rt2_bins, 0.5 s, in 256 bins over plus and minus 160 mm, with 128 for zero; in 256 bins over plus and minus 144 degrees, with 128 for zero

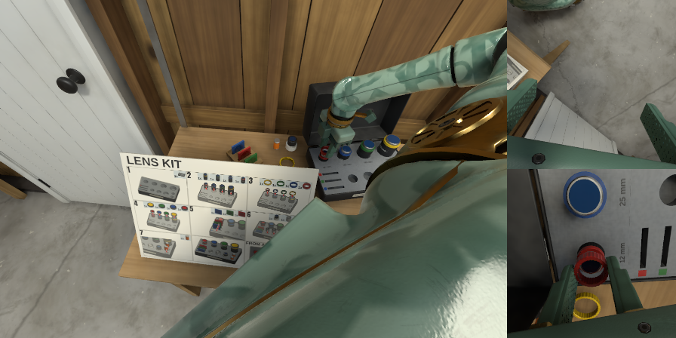R 286 -531 888, 0 0 -100, -90 43 0, 32. L 363 268 1127, 0 1 -100, 30 95 1, 110. Base. Head -42 55. Camera 95 -48 1444, 43 -38 -82, -67 -74 0

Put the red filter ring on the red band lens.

0 128 128 119 128 128 128 204 128 128 128 128 128 128 0 128 128 128 128 128
